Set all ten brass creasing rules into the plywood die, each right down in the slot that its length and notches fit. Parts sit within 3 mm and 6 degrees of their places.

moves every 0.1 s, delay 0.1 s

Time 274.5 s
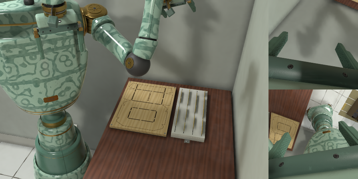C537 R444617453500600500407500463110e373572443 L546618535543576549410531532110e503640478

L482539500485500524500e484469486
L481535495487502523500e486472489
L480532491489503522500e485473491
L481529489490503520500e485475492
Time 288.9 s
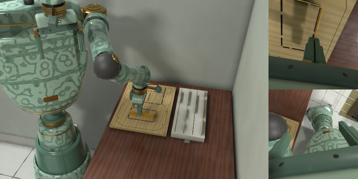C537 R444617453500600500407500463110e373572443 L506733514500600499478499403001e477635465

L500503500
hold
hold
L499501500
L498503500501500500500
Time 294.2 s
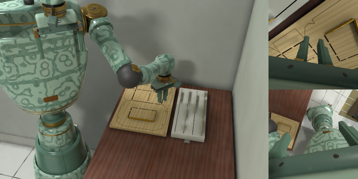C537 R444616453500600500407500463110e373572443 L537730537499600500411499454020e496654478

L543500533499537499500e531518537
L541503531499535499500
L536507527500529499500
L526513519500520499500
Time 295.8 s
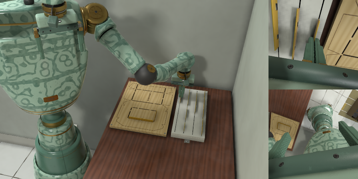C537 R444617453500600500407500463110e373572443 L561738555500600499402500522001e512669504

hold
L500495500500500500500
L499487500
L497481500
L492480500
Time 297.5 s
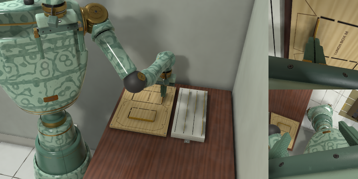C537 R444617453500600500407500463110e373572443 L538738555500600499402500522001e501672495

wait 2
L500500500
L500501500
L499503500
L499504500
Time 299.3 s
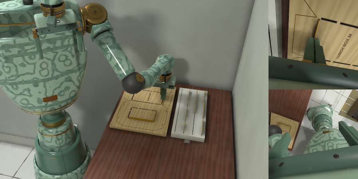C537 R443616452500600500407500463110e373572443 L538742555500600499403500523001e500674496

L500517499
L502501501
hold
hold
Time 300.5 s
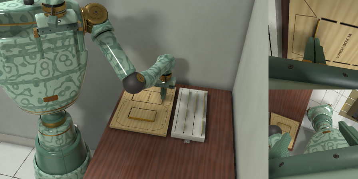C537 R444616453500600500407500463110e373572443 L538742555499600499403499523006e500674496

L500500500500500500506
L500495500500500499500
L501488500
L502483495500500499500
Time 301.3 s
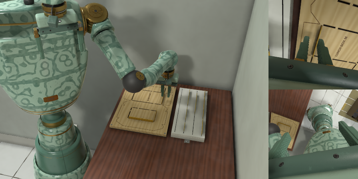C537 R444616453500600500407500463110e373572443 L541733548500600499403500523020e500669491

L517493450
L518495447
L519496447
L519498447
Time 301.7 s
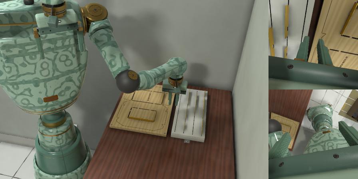C537 R444616453500600500407500463110e373572443 L548730526500600499403500523020e494663482

L517499448
L516502453e497490492
L514505460e500493496
L510510472
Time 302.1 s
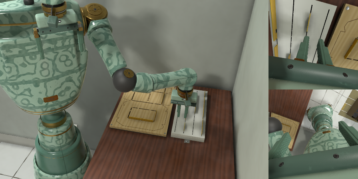C537 R444617452500600500407500463110e373572443 L556730505500600499403500523020e491658478

L505515484
L502517494
L501514498
L500508500
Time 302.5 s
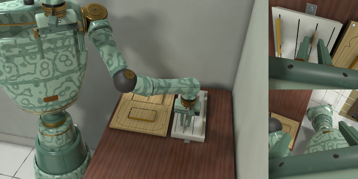C537 R444617453500600500407500463110e373572443 L558737498500600499403500523020e492660479

hold
hold
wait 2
L499499500500500500494
L498499500500500500480
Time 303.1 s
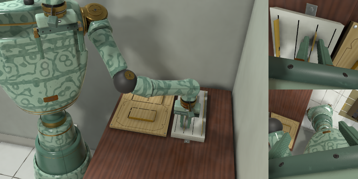C537 R444616453500600500407500463110e373572443 L558738498500600499403500523020e492661480

hold
L500498501
L500492501
L500485501
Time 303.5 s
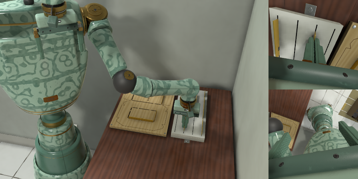C537 R444617453500600500407500463110e373572443 L558738498500600499403500523001e492661479

L497481504
L493481510
L486484521
L479489533
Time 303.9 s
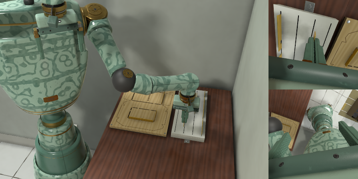C537 R444617452500600500407500463110e373572443 L557730500500600499403500523001e491657477

L473495541
L471499546
L470500548e501507504
L469500548
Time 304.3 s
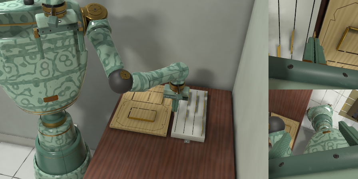C537 R444617453500600500407500463110e373572443 L546728517500600499403501523001e488659476

L469500548
L469500548
L469500548
L469500548
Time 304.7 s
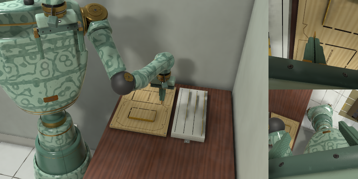C537 R444617453500600500407500463110e373572443 L532728538500600499403501523001e490663480

L470500548
L470500548
L469501548
L470503547
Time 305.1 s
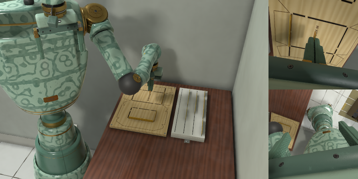C537 R444617453500600500407500463110e373572443 L519728559500600499403501523001e497671490

L472505543e503527538
L475508538e489533537
L481512529e484529530
L487515520e483521520
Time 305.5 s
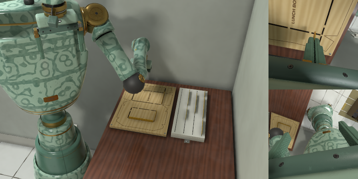C537 R444616453500600500407500463110e373572443 L507730577500600499403501523001e499682506

L493515510e483515511
L498514502e484510504
L500510499
L500504500
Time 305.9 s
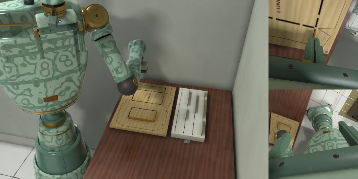C537 R444617453500600500407500463110e373572443 L504737583500600499403501522001e492689512

L500501500
hold
L500500500
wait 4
L500502500
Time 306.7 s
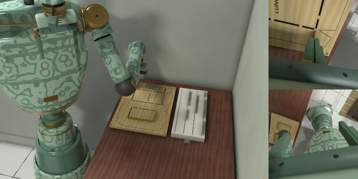C537 R444617453500600500407500463110e373572443 L504738583500600499403501522001e491690512

L500504500
L500505500
L500505500
L500506500
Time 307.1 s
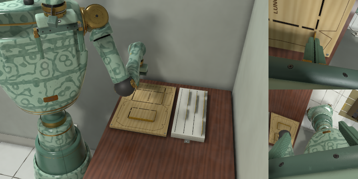C537 R444616453500600500407500463110e373572443 L504739583500600499403501522001e490690512

L500507500
L500507500
L500507500
L500508500
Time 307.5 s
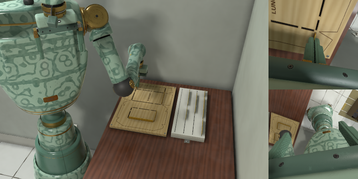C537 R444617452500600500407500463110e373572443 L504741583500600499403501522001e489691513

L500509500
R501500501 L500511500
L500513500500500501500
L500516500
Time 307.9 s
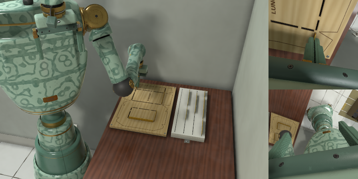C537 R443617452500600500407500463110e373572443 L504741583501600499403501522001e489691513

L500518500
L501501501500500500500
hold
hold
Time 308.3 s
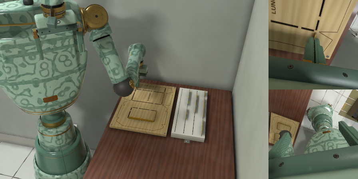C537 R444617453500600500407500463110e373572443 L504741583500600499402501522001e489691513

L501501501
hold
L501501501500500500513
hold
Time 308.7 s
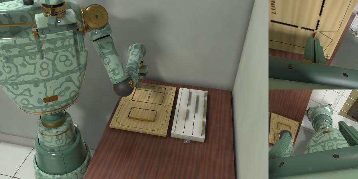C537 R444617452500600500407500463110e373572443 L504741583500600499403500522001e489691513

hold
hold
L499497500500500500506
L500490500
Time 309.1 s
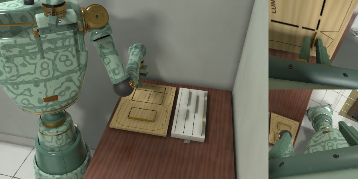C537 R444617453500600500407500463110e373572443 L504741583500600499403500522020e489691513

L502484499
L507481497
L515481493
L526485486
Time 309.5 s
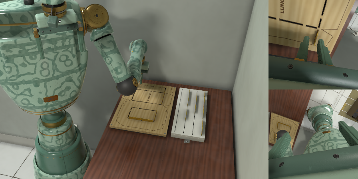C537 R444617453500600500407500463110e373572443 L506735582500600499403500522020e493689512

L537489480
L545492476
L549494475
L550496474
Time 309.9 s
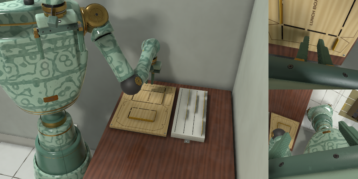C537 R444617453500600500407500463110e373572443 L523730573500600499403500522020e497684507

L549498474
L549499474
L550499474
L550499474
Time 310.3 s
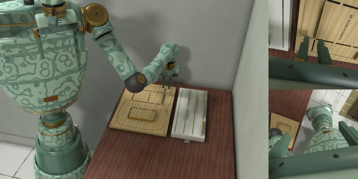C537 R444617453500600500407500463110e373572443 L545729562499600499403500522020e501679504

L550500474
L549500474
L546501476
L540503480
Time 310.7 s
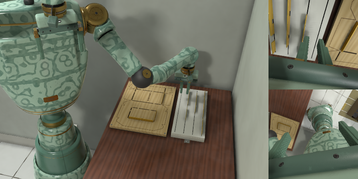C537 R444617453500600500407500463110e373572443 L567729550499600499403499523020e508674506

L532508484
L520514490
L510517495
L503516498
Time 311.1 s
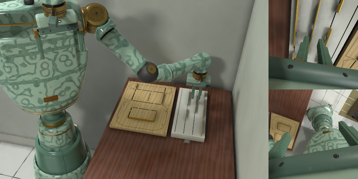C537 R444617453500600500407500463110e373572443 L579734544499600499403500523020e514671512

L500511500
L499505501
hold
L500500500
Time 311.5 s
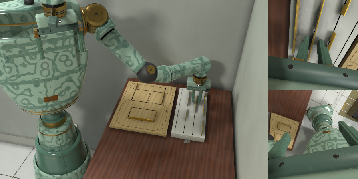C537 R444617453500600500407500463110e373572443 L579738544500600499403500523020e514673514

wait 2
L499499500500500500480
hold
L500500500
hold
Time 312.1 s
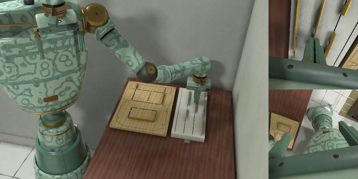C537 R444617453500600500407500463110e373572443 L579738544500600499403500522001e514673514

L499497501
L499490500
L498484501500499500500
L496480502500497500500
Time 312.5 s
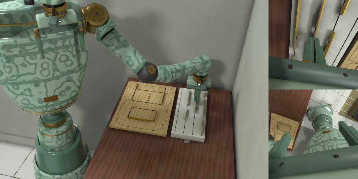C537 R444617453500600500407500463110e373572443 L579735544500600499403500522001e514673513

L491480504500493500500
L482485509500486500500
L473491513500479500500e493495482
L465495518500472500500
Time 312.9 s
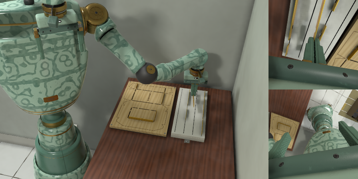C537 R444617453500600500407500463110e373572443 L573728547501600499400501507001e513670508

L458498521500467501500
L453499523500464501500
L450500524500462501500
L449500525500462501500
